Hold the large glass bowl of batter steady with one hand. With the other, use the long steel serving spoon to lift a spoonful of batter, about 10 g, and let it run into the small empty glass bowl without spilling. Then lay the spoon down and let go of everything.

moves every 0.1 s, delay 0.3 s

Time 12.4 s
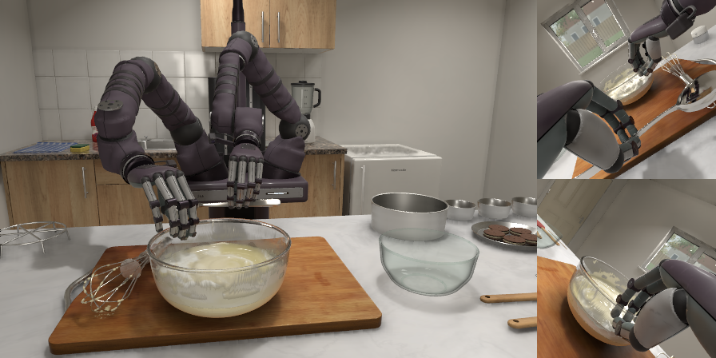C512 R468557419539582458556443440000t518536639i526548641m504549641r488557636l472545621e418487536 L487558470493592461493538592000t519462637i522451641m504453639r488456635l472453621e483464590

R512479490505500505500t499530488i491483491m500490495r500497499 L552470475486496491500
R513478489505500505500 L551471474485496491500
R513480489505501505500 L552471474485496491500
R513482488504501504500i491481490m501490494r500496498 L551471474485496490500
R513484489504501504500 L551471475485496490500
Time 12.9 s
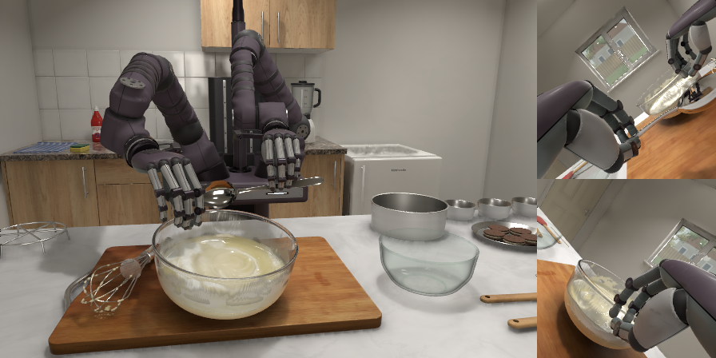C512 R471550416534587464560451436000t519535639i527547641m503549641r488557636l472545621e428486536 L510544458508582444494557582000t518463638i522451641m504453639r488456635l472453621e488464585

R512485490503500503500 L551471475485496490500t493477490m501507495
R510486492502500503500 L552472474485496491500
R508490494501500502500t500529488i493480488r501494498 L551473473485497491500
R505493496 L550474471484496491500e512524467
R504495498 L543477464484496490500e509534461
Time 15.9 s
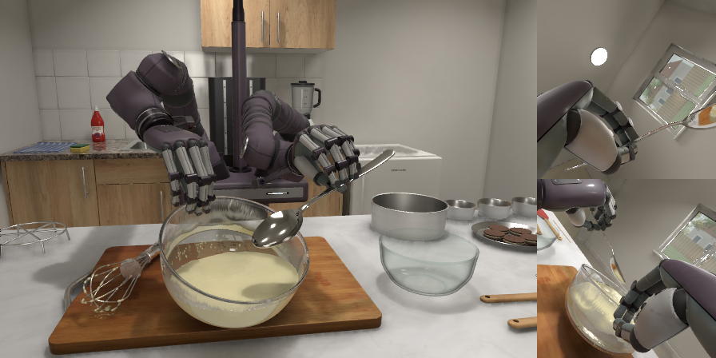C512 R477542410526593473563462432000t516535638i520549642m505549642r487556636l472545621e442496531 L530530399539536415511589544000t510466639i519455639m505454638r487454636l472454620e501509545

Lt506472489
hold
hold
hold
Lt507472488m500505497
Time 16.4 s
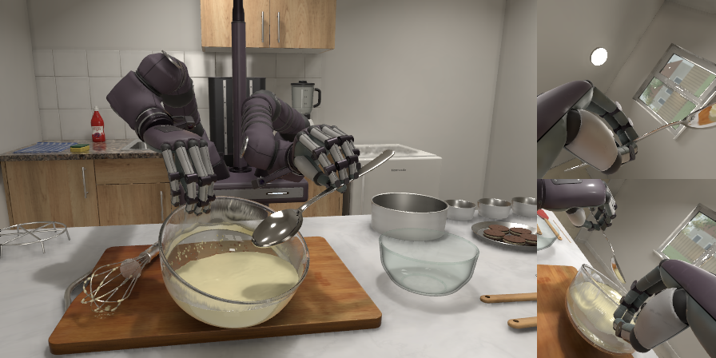C512 R477542410526593473563463432000t516535638i520549642m505549642r487556636l472545621e442496531 L530530399539536415511589544000t511466639i519455639m505454638r487454636l472454620e501509545

hold
hold
hold
hold
hold
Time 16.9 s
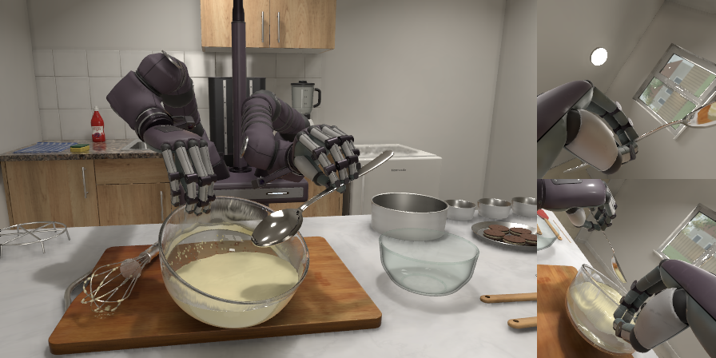C512 R477542410526593473563463432000t516535638i520549642m505549642r487556636l472545621e442496531 L530530399539536415511589544000t512466639i519454639m504454638r487454635l472454620e501509545

Lt508472489m500505498r501505498
hold
Rt501526490r501494497
hold
hold
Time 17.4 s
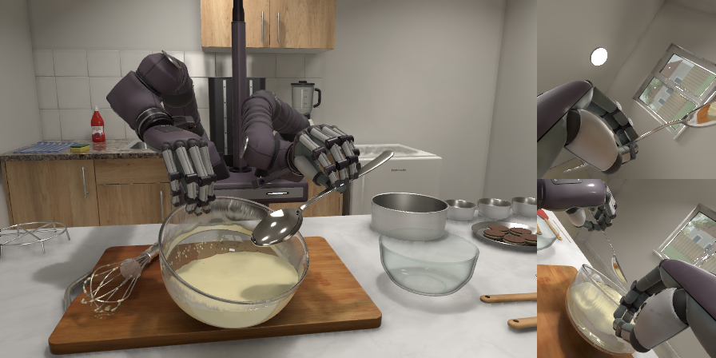C512 R477542410526593473563463432000t516535638i520549642m505549642r487556636l472545621e442496531 L530530399539536415511589544000t512466639i519454639m504454638r487454636l472454620e501509545

hold
hold
Lt509472488i500513493
hold
hold
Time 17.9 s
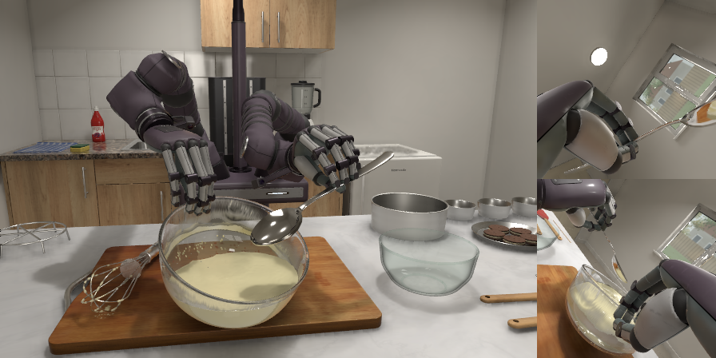C512 R477542410526593473563463432000t515535639i520549642m505549642r487556636l472545621e442496531 L530530399539536415511589544000t512466639i519454639m504454638r487455636l472454620e501509545

Li498512494
hold
hold
hold
hold
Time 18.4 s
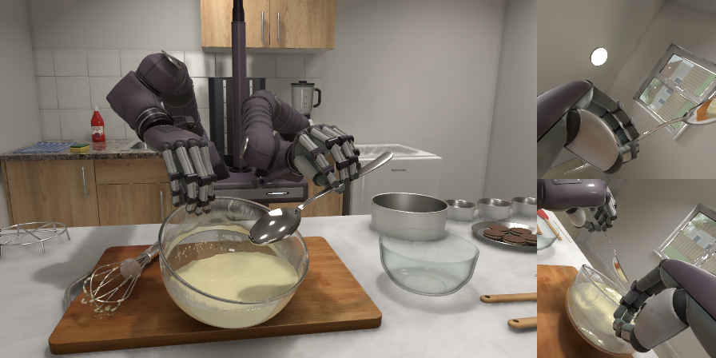C512 R477542410526593473563463432000t515535639i520549642m505549642r487556636l472545621e442496531 L530530399539536415511589544000t514466639i521454639m504454638r487455636l472454620e501509545

hold
hold
hold
hold
hold
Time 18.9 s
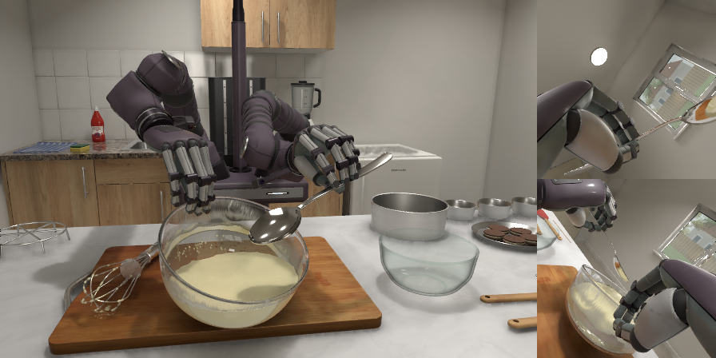C512 R477542410526593473563463432000t515535639i520549642m505549642r487556636l472545621e442496531 L530530399539536415511589544000t514466639i521454639m504454638r487455636l472454620e501509545

hold
hold
L500501501
R501497500499500500500 L498509498501503499500
R502496499 L496518494503506497500
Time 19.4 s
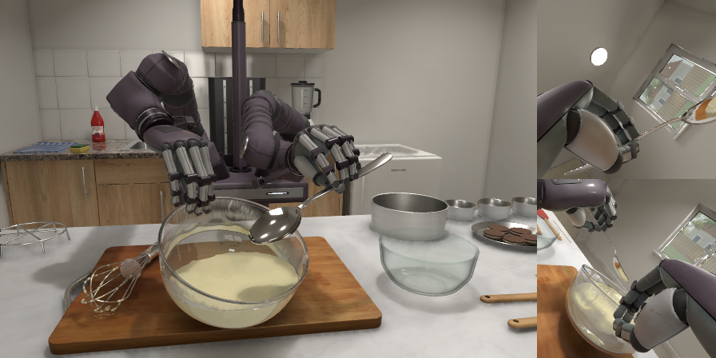C512 R477542410526593473563463432000t515535639i520549642m505549642r487556636l472545621e442496531 L530530399539536415511589544000t514466639i521454639m504454638r487455636l472454620e501509545

L496526491503508496500
R502497500 L495529491503508496500
L496528493
L497525496501503498500
L498523498
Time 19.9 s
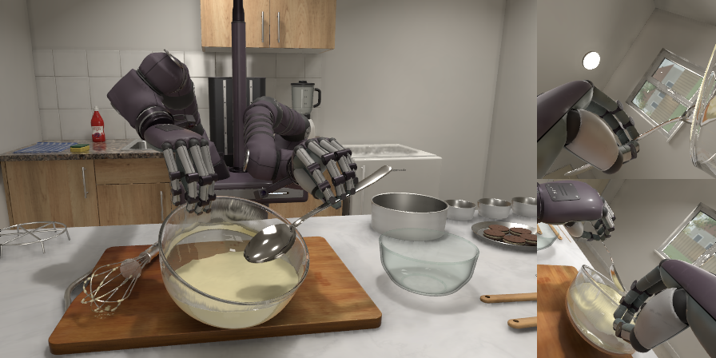C512 R477542410525593473564463432000t515535639i520549642m505549642r487556636l472545621e443498531 L528537396534538414517587545000t514466639i521453640m504454638r487455635l472454620e502514543

L499520499499501500500
L500516499499501502500t508472488r501505497
L501511499498501503500
L500508499498501504500
L500507500497501504500
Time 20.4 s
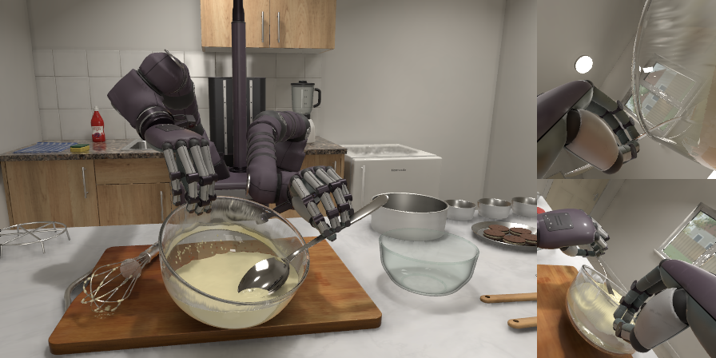C512 R478542410525593473564463432000t515535639i520549642m505549642r487556636l472545621e443498531 L527548394532538413521586546000t514466639i521453640m504454638r487455635l472454620e504523541

L501505500497500504500
L500505500498500503500
L501502500498500503500
L501502501498501503500
L501501502498501503500
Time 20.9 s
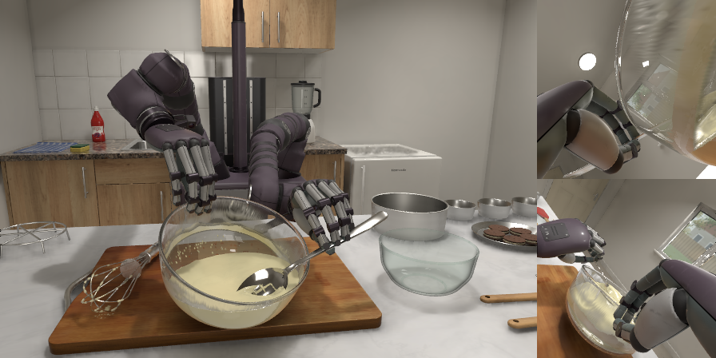C512 R478542410525593473564463432000t515535639i520549642m505549642r487556636l472545621e443498531 L527552393529537412517589543000t516465639i521453640m504454638r487456635l472454620e507529540

L500501502498501502500
L501500502498500503500
L501500502498500503500
L504497502496500506500
Rt501525491i498478488m500488492 L506494503494501509500
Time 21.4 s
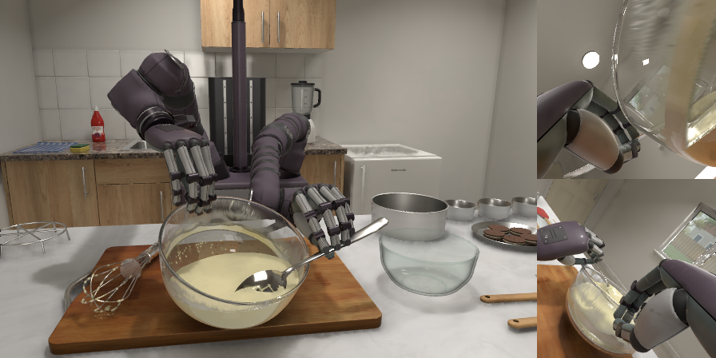C512 R478542410525593473564463432000t515535639i520549642m505549642r487556636l472545621e443498531 L527553392527536410514590540000t516465639i521453640m504454638r487456635l472454620e509532539

L509486506493501514500
L509477508492501517500
R499499502 L505469512489501518500
R497500504498501498500 L501466514487501517500
R494503506497500497500 L495464515486501513500e488486505
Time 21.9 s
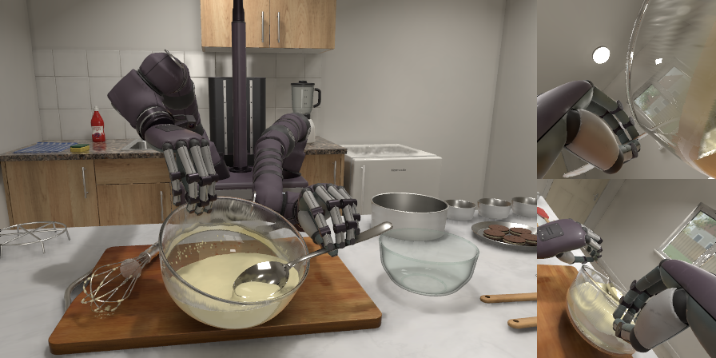C512 R478542409525593473564463432000t515535639i521548642m504549641r487555636l472545621e443498531 L529551392522532408503594534000t516465639i521453640m504454638r487456635l472454620e510533539

R492506509495500496500 L491462514487500509500t505472488i498514492r501504499e488489504
R490509512494500495500 L490465512489500504500
R488512515493500495500 L491470509491500502500
R487513516493500494500 L495481506
R487515517493500494500
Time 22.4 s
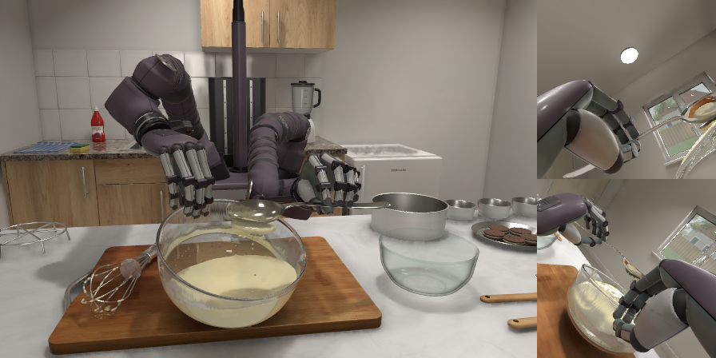C512 R476544411528591471562460433000t515535639i521548642m504548641r487555636l472545621e440494532 L527535397515519403484597516000t516465639i522453640m504454638r487456635l472454620e505525540

R487516516493500494500
R488517515494500494500
R490516512494500495500 Li496513494
R493513510495500495500
R495510507496500496500
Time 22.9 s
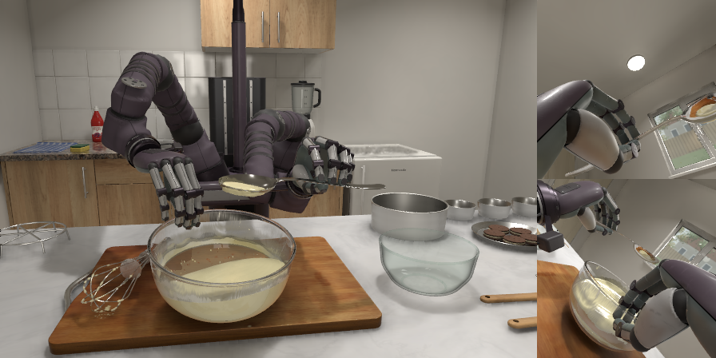C512 R471552417535586462559448438000t515535639i521548641m504548641r487554635l472545621e427486536 L525529398515513402483598510000t516465639i523453639m504454638r487456636l472454620e503522541

R497506505 Lt505471488i499518492m501508497r502506497
L501499502
R500500503
Lt501470487i493515492r501504498
hold
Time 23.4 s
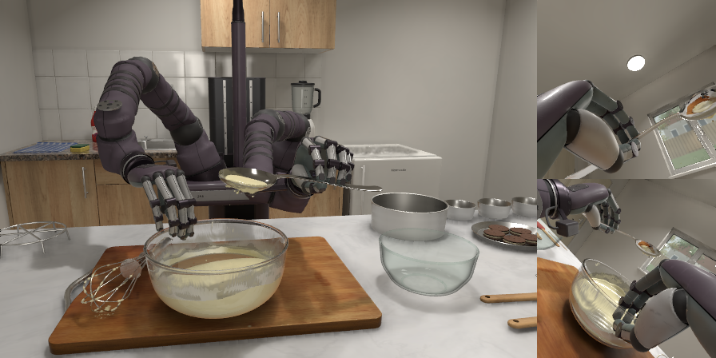C512 R468557419540581457556442441000t515535639i521547641m504548641r487554635l472545621e417487536 L525529398515513402483598510000t518465639i524453640m505454639r488457635l472454620e503522541

R500500502
Lt501471487i498517491
hold
Rt502526490i497480488m501490494r501497499 Lt500472488i501518491m500507496
Li503519490
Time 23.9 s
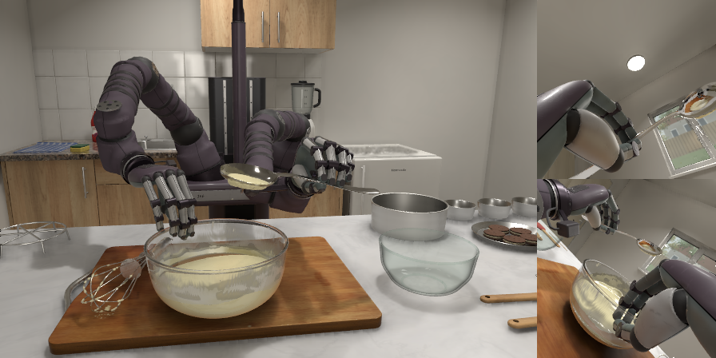C512 R468557419540581457556442441000t515535639i521547641m504548641r487554635l472545621e417487536 L525529398515513402483598510000t518464639i518453641m505455639r488458635l472454620e503522541

hold
hold
Lt496471488i496516492
hold
hold
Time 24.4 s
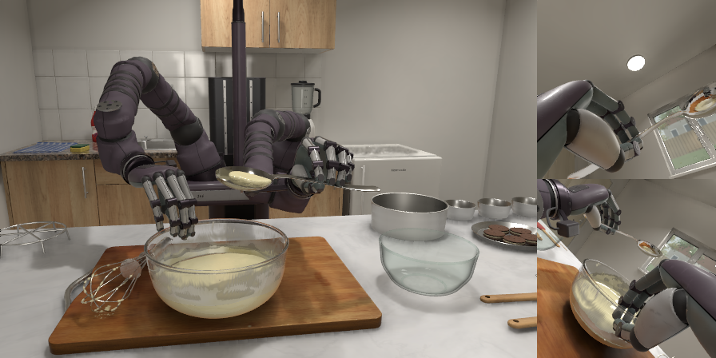C512 R468557419540581457556442441000t515535639i522548641m505548641r488555635l472545621e417487536 L525529398515513402483598510000t520465639i524454641m505455639r488457635l472454620e503522541

Lt496472488i498518491
hold
hold
Lt496471487i494515492
hold
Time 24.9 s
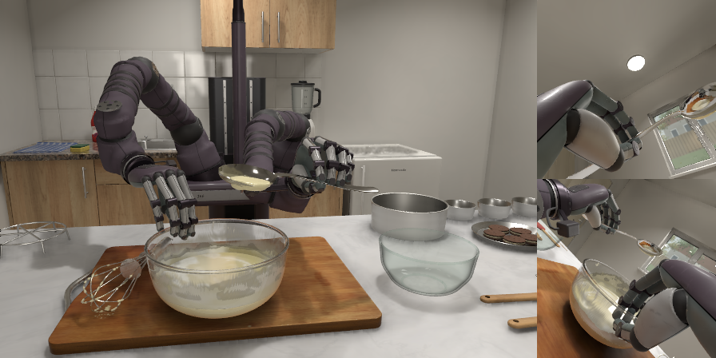C512 R468557419540581457556442441000t515535639i522548641m505549641r488555635l472545621e417487536 L525529398515513402483598510000t519465639i523453641m505455639r488457635l472454620e503522541

hold
Li498518490m500508495
hold
hold
hold
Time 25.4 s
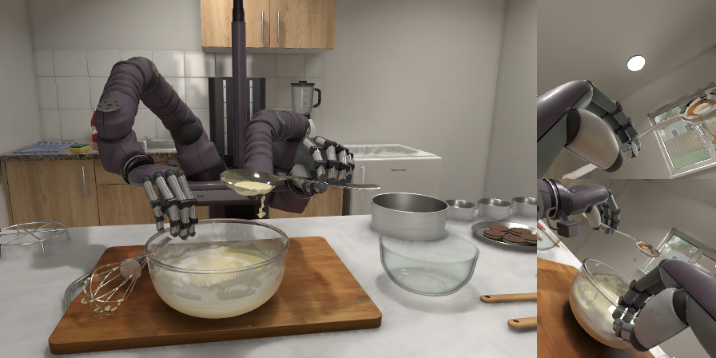C512 R468557419540581457556442441000t515535639i522548641m505549641r488555635l472545621e417487536 L525529398515513402483598510000t516464639i520452641m505454639r488457635l472454620e503522541

hold
hold
hold
hold
hold
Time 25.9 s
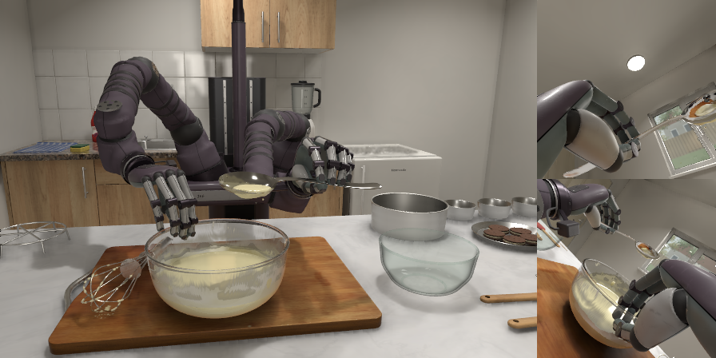C512 R468557419540581457556442441000t515535639i522548641m505549641r488555635l472545621e417487536 L525529398515513402483598510000t516465639i522453641m504454639r488456636l472454620e503522541

Lt497472488i497517491
hold
hold
hold
hold
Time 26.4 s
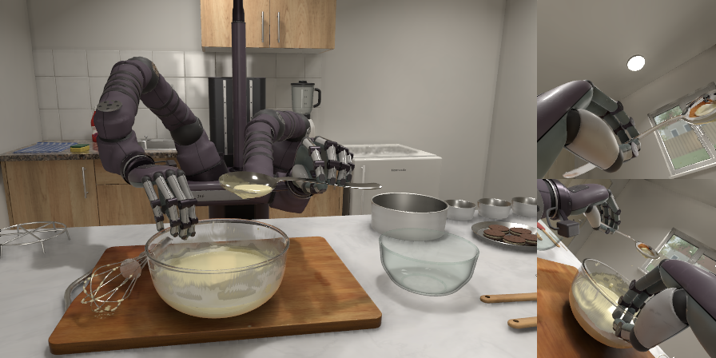C512 R468557419540581457556442441000t515535639i522548641m505549641r488555635l472545621e417487536 L525529398515513402483598510000t516465639i521453641m504454639r488456636l472454620e503522541

Rt503526490
hold
hold
hold
hold
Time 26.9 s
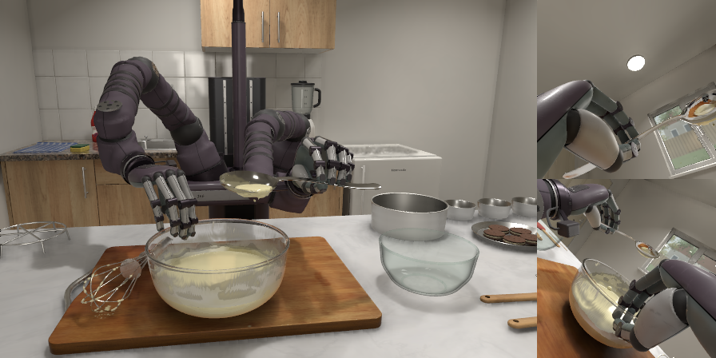C512 R468557419540581457556442441000t516535639i522548641m505549641r488555635l472545621e417487536 L525529398515513402483598510000t516465639i521453641m504454639r488456636l472454620e503522541

hold
hold
hold
hold
hold
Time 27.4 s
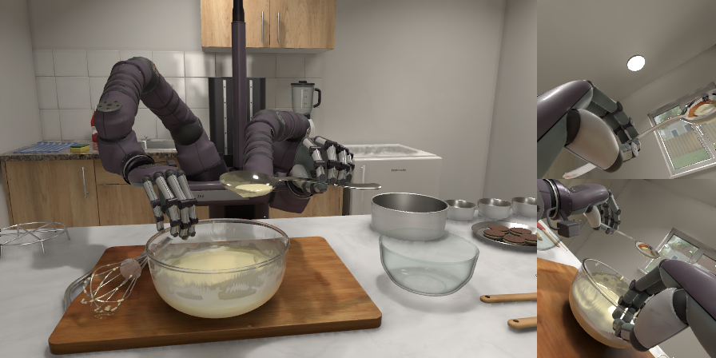C512 R468557419540581457556442441000t516535639i522548641m505549641r488555635l472545621e417487536 L525529398515513402483598510000t516465639i521453641m504454639r488456636l472454620e503522541

hold
hold
hold
Lt496472488i498518490r501503498
hold
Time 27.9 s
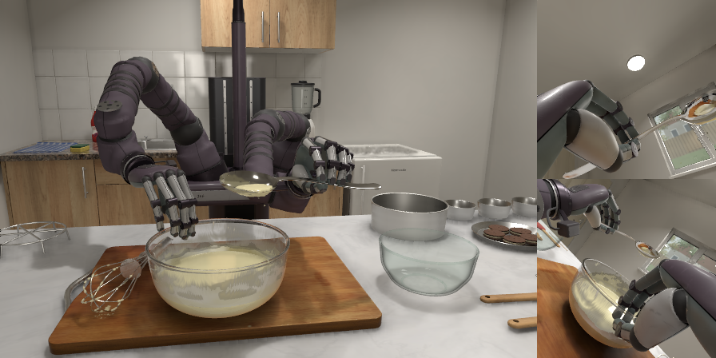C512 R468557419540581457556442441000t516535639i522548641m505549641r488555635l472545621e417487536 L525529398515513402483598510000t516465639i521453641m504454639r488456636l472454620e503522541

hold
hold
hold
hold
hold
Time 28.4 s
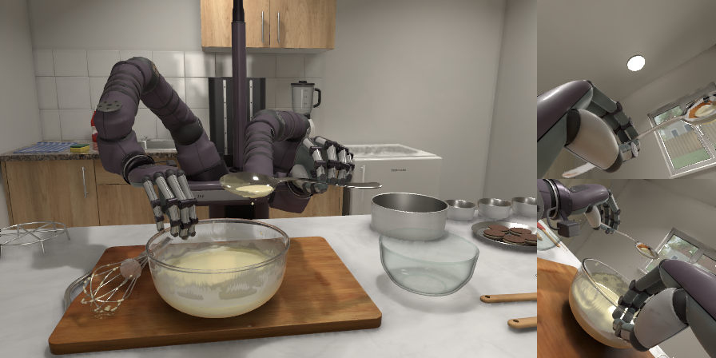C512 R468557419540581457556442441000t516535639i522548641m505549641r488555635l472545621e417487536 L525529398515513402483598510000t515465639i520453641m504454639r488456636l472454620e503522541

hold
hold
Lr500503499
hold
hold
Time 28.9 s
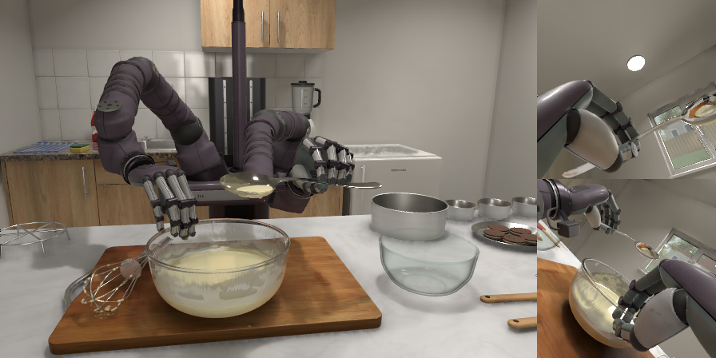C512 R468557419540581457556442441000t516535639i522548641m505549641r488555635l472545621e417487536 L525529398515513402483598510000t515465639i520453641m504454639r488456636l472454620e503522541

hold
Lm500509494r501505498
hold
hold
hold
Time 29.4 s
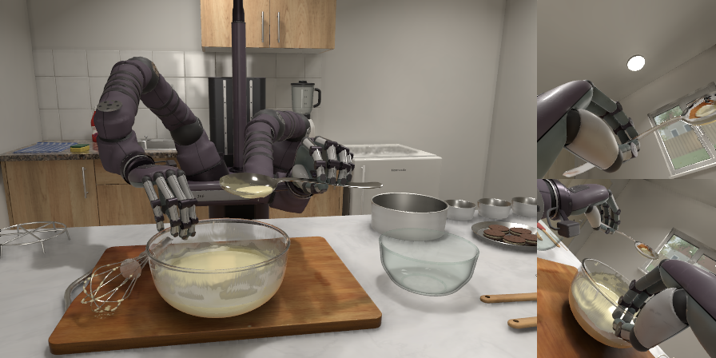C512 R468557419540581457556442441000t516535639i522547641m505549641r488555635l472545621e417487536 L525529398515513402483598510000t515465639i520453641m504454639r487455636l472454620e503522541

hold
hold
hold
Rt504526490i496479487r500497499
hold
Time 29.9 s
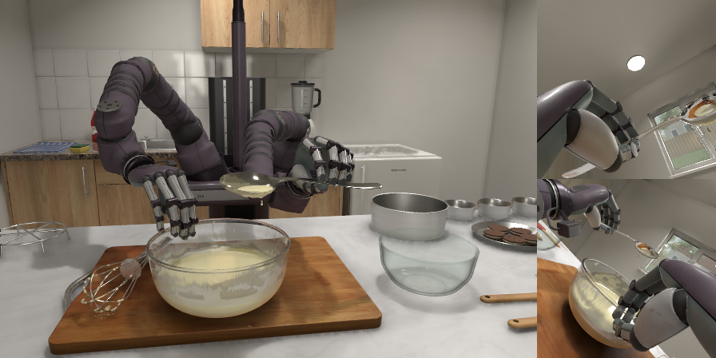C512 R468557419540581457556442441000t516535639i522547641m505549641r488555635l472545621e417487536 L525529398515513402483598510000t515465639i520453641m503454639r487456636l472454620e503522541

hold
Lt496472488m502508495
hold
hold
hold
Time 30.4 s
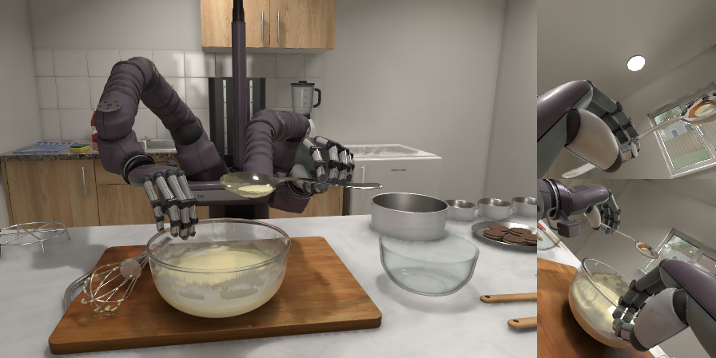C512 R468557420540581457556442441000t516535639i522548641m505549641r488555636l472545621e417487536 L525529398515513402483598510000t515465639i520453641m503454639r487456636l472454620e503522541

hold
hold
hold
hold
hold
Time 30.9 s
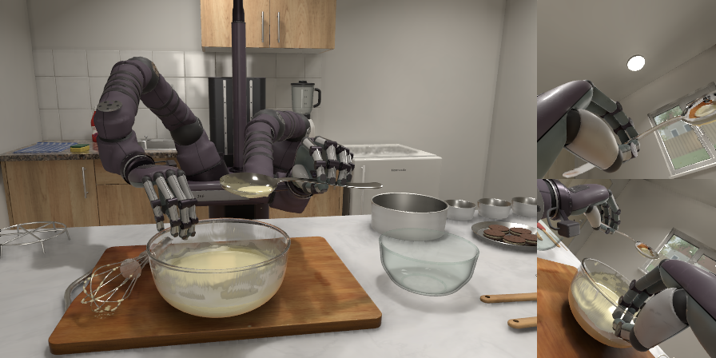C512 R468557420540581457556442441000t516535639i522548641m505549641r488555636l472545621e417487536 L525529398515513402483598510000t515465639i520453641m505454639r487456636l472454620e503522541

hold
hold
hold
hold
hold
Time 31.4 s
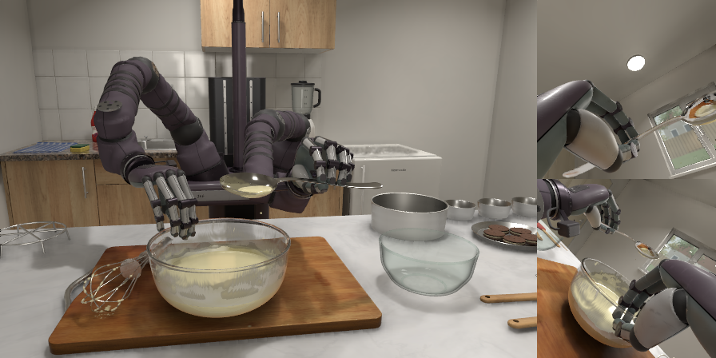C512 R468557420540581457556442441000t516535639i522548641m505549641r488555636l472545621e417487536 L525529398515513402483598510000t515465639i520453641m505454639r487456636l472454620e503522541

hold
hold
hold
hold
hold
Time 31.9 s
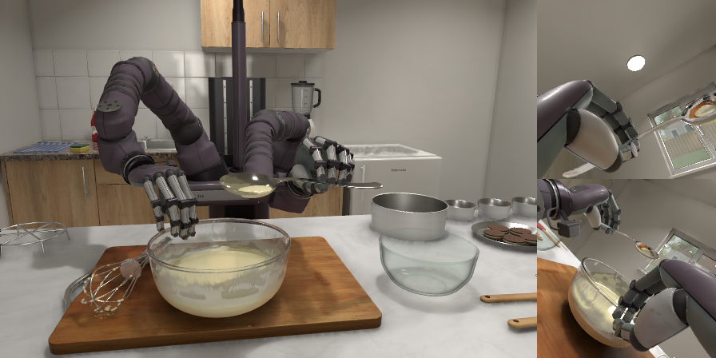C512 R468557420540581457556442441000t516535639i522548641m505549641r488555636l472545621e417487536 L525529398515513402483598510000t515465639i520453641m505454639r487456636l472454620e503522541

hold
hold
hold
hold
hold
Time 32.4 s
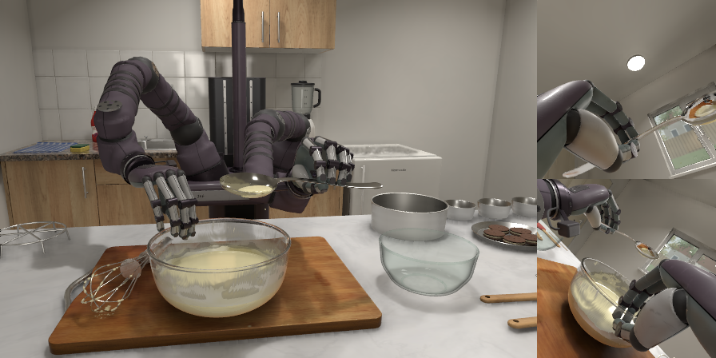C512 R468557420540581457556442441000t516535639i522548641m505549641r488555636l472545621e417487536 L525529398515513402483598510000t515465639i520453641m505454639r487456636l472454620e503522541

hold
hold
hold
hold
hold
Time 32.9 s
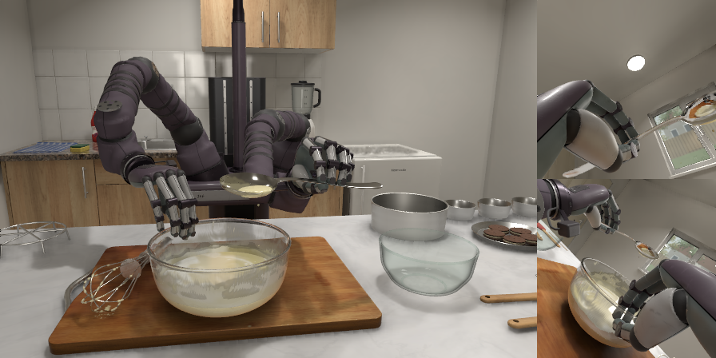C512 R468557420540581457556442441000t516535639i522548641m505549641r488555636l472545621e417487536 L525529398515513402483598510000t515465639i520453641m505454639r487456636l472454620e503522541

hold
hold
hold
hold
hold
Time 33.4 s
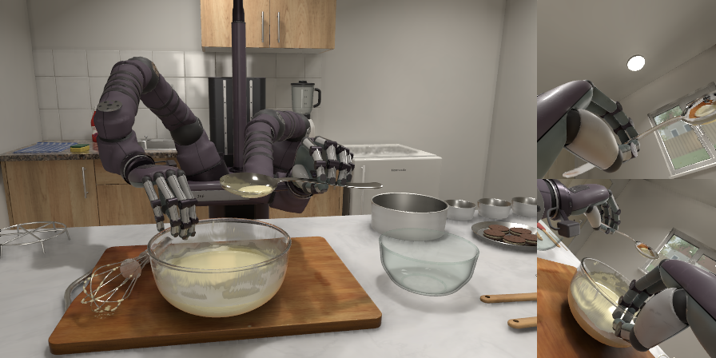C512 R468557420540581457556442441000t516535639i522548641m505549641r488555636l472545621e417487536 L525529398515513402483598510000t515465639i520453641m505454639r487456636l472454620e503522541

hold
R500498501500501500500
R500497500
R502493499501501501500 Lt495473488r502505498
R504489497502500502500
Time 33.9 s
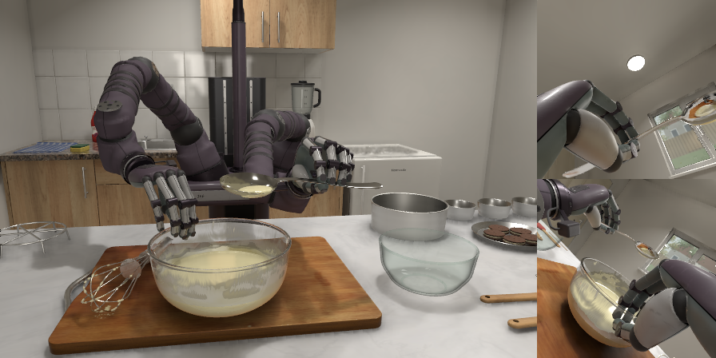C512 R468557420540581457556442441000t516535639i522547641m505549641r488555636l472545621e417487536 L525529398515513402483598510000t515465639i520453641m505454639r487456636l472454620e503522541

R507484494503500503500
R509481493504500504500
R511480491505501504500
R512479490505501504500 L501499502500500499500
R513478489505501505500t505527490r500495498 L502499502502500497500
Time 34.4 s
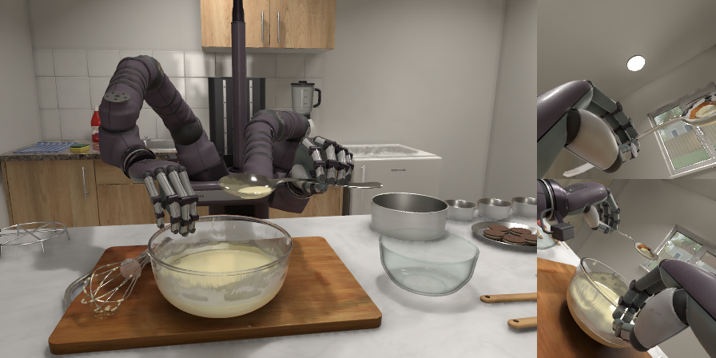C512 R469554418537584460557445439000t516535639i522547641m505549641r488556636l472545621e420486536 L525529398515513402483598510000t514465639i520453641m505454639r488456637l472454620e503522541

R514479488505500505500 L504500502506500493500
R514481488504500505500 L506501501510501489500
R514483488504500504500 L507501501513501486500
R513485490503501504500 L507503500514502484500
R511487491502501503500 L506502499514502484500
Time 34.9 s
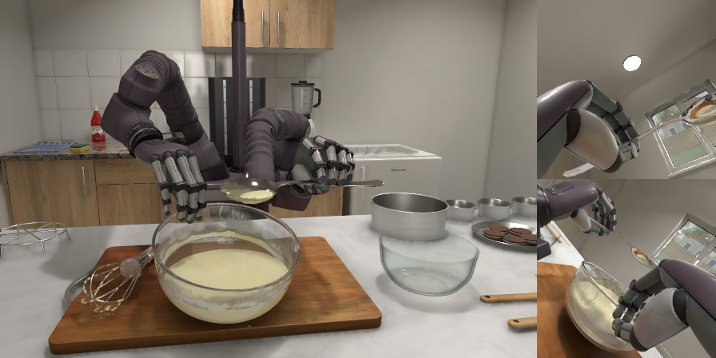C512 R473547414531590468561455435000t517535639i522548641m505549641r487555636l472545621e433488535 L525530398516516403488598514000t514465639i520453641m505454639r488456637l472454620e503521541

R509490494501501502500 L504502499512501486500
R507492496500500501500 L503502499509501490500
Rt503526490m500490494r501494497 L501501500505500494500
hold
L501499502
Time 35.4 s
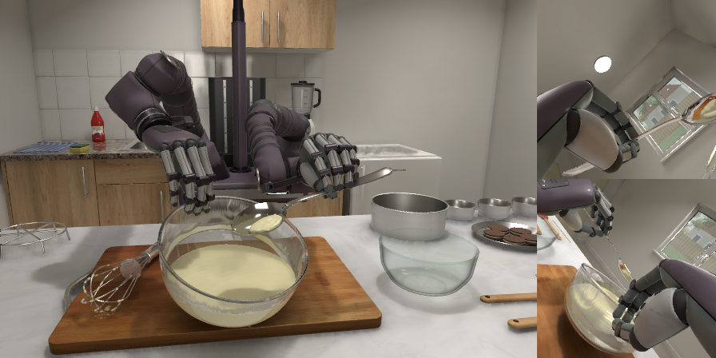C512 R477542410526593473563463432000t517535639i522548641m505549641r487556636l472545621e441496531 L528532398519531407511594534000t514465639i520453641m505454639r488456637l472454620e501516543

L501498502
hold
hold
hold
hold
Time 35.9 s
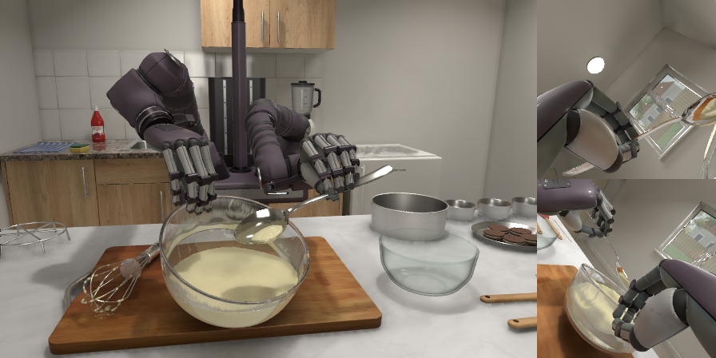C512 R477542410525593474564464432000t517535639i522548641m504549641r488555636l472545621e442498531 L528533397520534408514592537000t514465639i520453641m505454639r488456637l472454620e501515543

hold
hold
hold
Lt497473489r501505497
hold
